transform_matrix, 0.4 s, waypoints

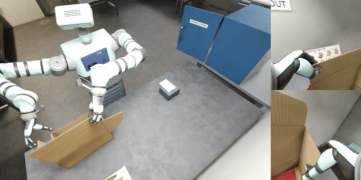R 428 -443 287, 35 22 -91, 55 -84 1, 78, tips 12 -7 104, 17 83 106, 4 85 105. L 542 -198 395, 0 -67 -75, -100 0 1, 0, tips 13 -36 102, 17 -46 104, 4 -46 104. Base. Camera 884 -138 925, -54 28 -79, 54 84 -7
right matrix: 0.762 0.547 0.347 0.428 0.500 -0.837 0.220 -0.443 0.411 0.006 -0.912 0.287; gripper: 0.078; thumb: 0.012 -0.007 0.104; index: 0.017 0.083 0.106; middle: 0.004 0.085 0.105
left matrix: 0.007 -1.000 -0.002 0.542 -0.745 -0.004 -0.667 -0.198 0.667 0.006 -0.745 0.395; gripper: 0.000; thumb: 0.013 -0.036 0.102; index: 0.017 -0.046 0.104; middle: 0.004 -0.046 0.104
base: 0.000 0.000 0.000

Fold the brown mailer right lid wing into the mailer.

right matrix: 0.749 0.569 0.338 0.432 0.520 -0.822 0.231 -0.456 0.410 0.003 -0.912 0.286; gripper: 0.079; thumb: 0.012 -0.006 0.104; index: 0.017 0.086 0.106
left matrix: 0.006 -1.000 -0.002 0.542 -0.745 -0.003 -0.667 -0.198 0.667 0.006 -0.745 0.395; thumb: 0.017 -0.057 0.091; index: 0.017 -0.028 0.095; middle: 0.004 -0.039 0.100
